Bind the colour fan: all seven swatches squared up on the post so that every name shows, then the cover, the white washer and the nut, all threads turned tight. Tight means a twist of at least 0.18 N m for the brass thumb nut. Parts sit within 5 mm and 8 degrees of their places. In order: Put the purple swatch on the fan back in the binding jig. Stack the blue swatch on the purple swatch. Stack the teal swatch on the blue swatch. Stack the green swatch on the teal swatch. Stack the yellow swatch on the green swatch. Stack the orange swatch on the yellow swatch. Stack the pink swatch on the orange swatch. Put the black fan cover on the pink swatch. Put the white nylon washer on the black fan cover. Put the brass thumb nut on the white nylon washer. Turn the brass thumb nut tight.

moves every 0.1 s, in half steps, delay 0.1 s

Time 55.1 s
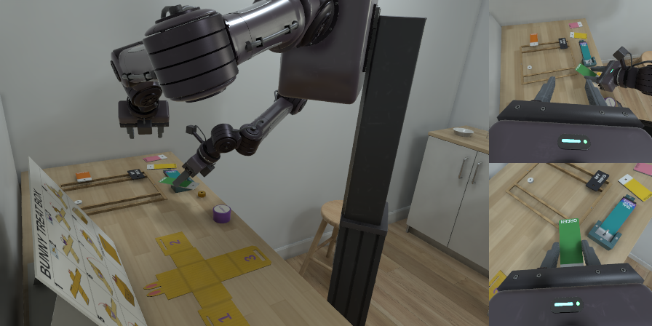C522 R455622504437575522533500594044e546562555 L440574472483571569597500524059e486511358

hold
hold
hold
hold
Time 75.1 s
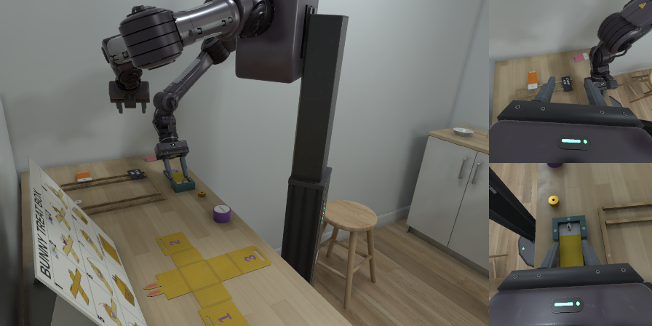C522 R450634536533575442413499450044e476529608 L414574530483571569597500524059e461510417

hold
hold
hold
R502488501 L493508503
R502474501 L479524505497496501500
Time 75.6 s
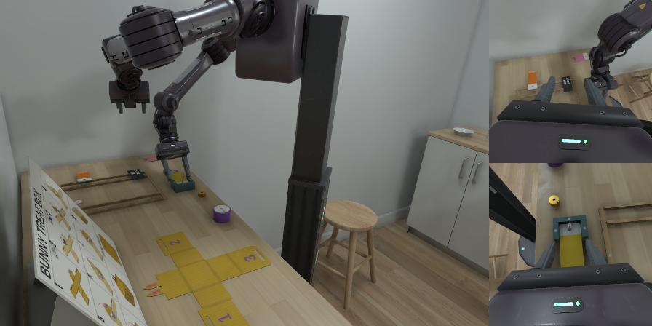C522 R450634536533575442413499450059e476529608 L414574530483571569597500524059e461510417

R502460501 L463540508496494499500
R501450503 L446556509494492498500
R502452501 L437566510494490498500
R502460501 L434570511494490498500
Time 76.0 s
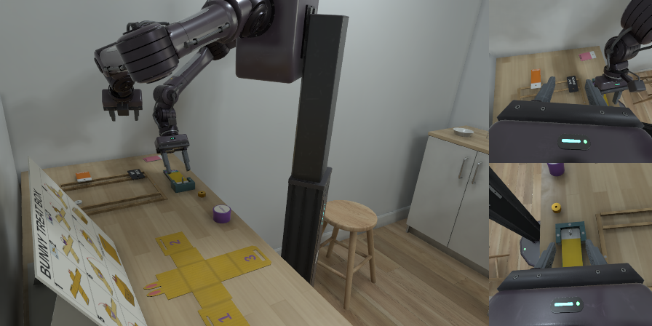C522 R450626536532575442413499450059e475525613 L406583532481573566596500528059e457519422

R504474501 L433568510494490498500
R504488501 L433570510493488500500
L434570508493488500500
L433570510494490498500
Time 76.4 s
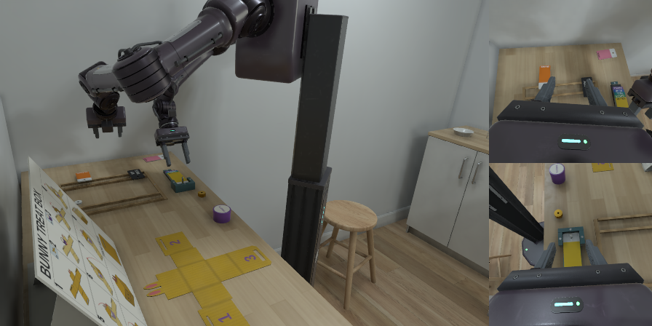C522 R450621536533575442413499450059e475522616 L390599534477576561593500536059e451530433

L433570510494490498500
L434572511492488497500
L438570509494490498500
R503498502 L447570507496492499500
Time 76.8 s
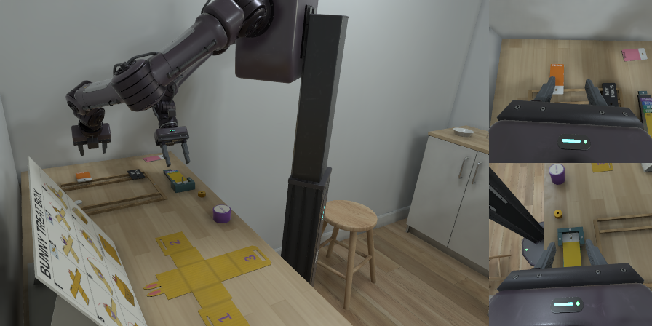C522 R450621536533575442413499450059e475522615 L375615536475579555590499543059e445537448

L461564505496492499500
L477550501
L490530500497498501500
L500512500
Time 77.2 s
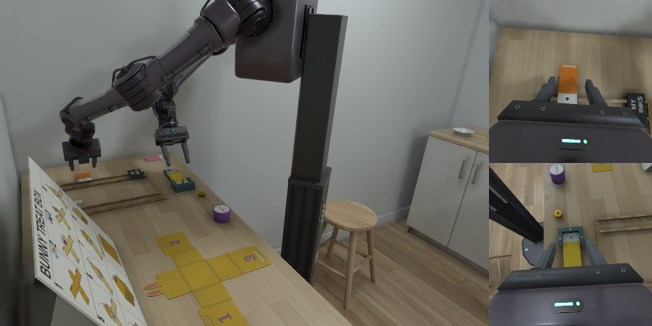C522 R450620536533575442413499450059e475522616 L365630538473581552588499547059e441541463

hold
hold
hold
hold
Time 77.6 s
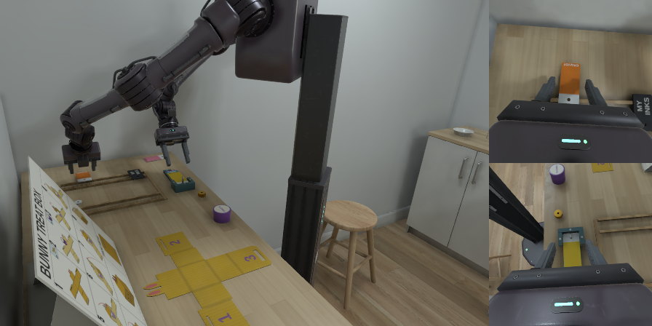C522 R450620536533575442413499450059e475522616 L365631538473581551588500547059e441541464

hold
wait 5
L501510506502500501504
L499522509
L500522510
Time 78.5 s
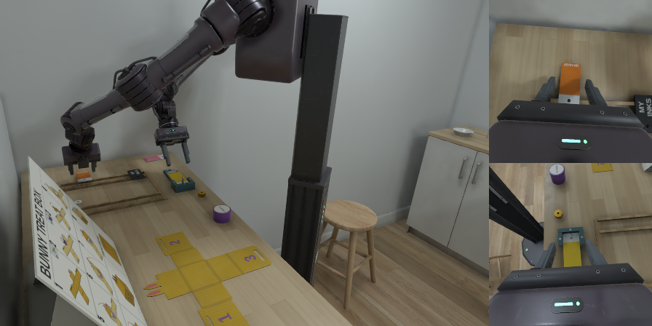C522 R450620536533575442413499450059e475522616 L365634538473581552588500547059e441542466

L500512507
L502506504
hold
hold
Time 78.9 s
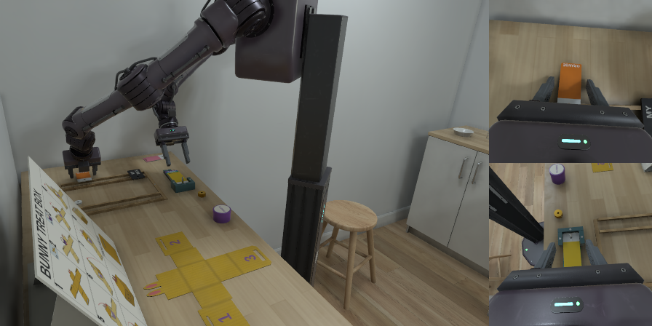C522 R450620536533575442413499450059e475522616 L364637540472581552588500547063e441543470

hold
hold
L504496501500500500469
hold
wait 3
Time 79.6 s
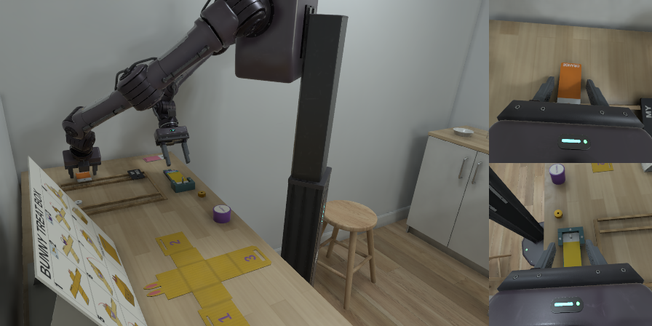C522 R450620536533575442413499450059e475522616 L364636539473581552588500547060e441543470

L503498499
L504494498
L509474497499498502500
L520454489500496500500
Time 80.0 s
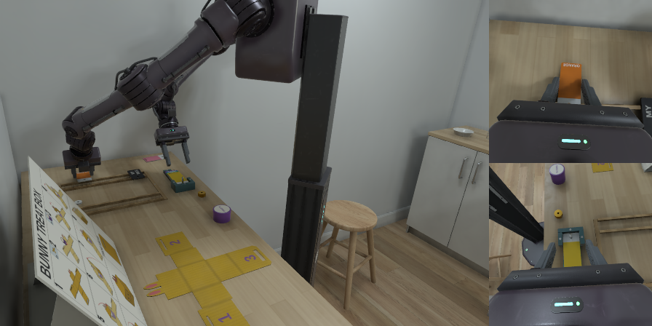C522 R450620536533575442413499450059e475522616 L364636539473581552588500547044e441542470

L540448469502492501500
L563454451503488502500
L578468439503486502500
L584484437503486502500
